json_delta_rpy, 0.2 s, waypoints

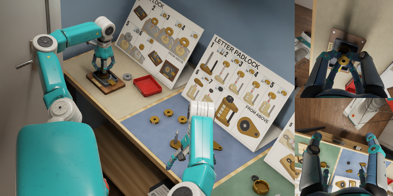R 418 -21 1091, 0 0 -100, 0 100 0, 126, tips 0 -73 123, 72 0 123, 0 72 123, -72 0 123. L 254 727 915, -1 1 -100, -1 100 1, 20, tips 0 16 122, 17 0 122, 0 -17 122, -17 0 122. Base. Camera -7 -976 2215, 20 74 -65, 98 -21 7

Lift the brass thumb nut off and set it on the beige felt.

{"right": {"position": {"x": 1.1, "y": -0.5, "z": -0.7}}, "left": {"position": {"x": 0.6, "y": 0.0, "z": 2.7}, "rotation": {"roll": 0.0, "pitch": 0.0, "yaw": 30.0}, "grip": 0.05, "thumb": {"thumb_x": 0.0, "thumb_y": -30.1, "thumb_z": -23.0}, "index": {"index_x": -38.9, "index_y": 0.0, "index_z": -36.0}, "middle": {"middle_x": 0.0, "middle_y": 39.9, "middle_z": -36.0}, "ring": {"ring_x": 39.0, "ring_y": 0.0, "ring_z": -35.0}}}
